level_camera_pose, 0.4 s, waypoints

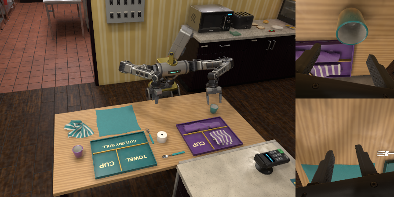R 96 1021 1395, 0 100 0, 46 0 -89, 40. L 572 1068 1462, 15 89 -43, 99 -13 8, 86. Base. Camera 1178, 2 58 81, 100 -4 0
R524755599500600500546500411040 L643767616515589457599487508086 B500500500

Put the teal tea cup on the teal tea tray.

R524755599500600500545500411040 L644767624513590459596499527090
